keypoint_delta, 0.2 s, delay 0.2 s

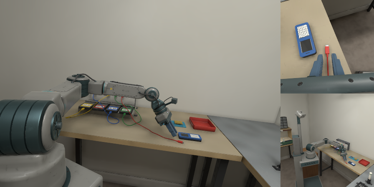R 204 355 661, 59 78 -21, -33 0 -94, 21. Base. Camera 401, 2 25 97, 100 -9 0

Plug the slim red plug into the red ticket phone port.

R527528493500500495497500496 B500500500
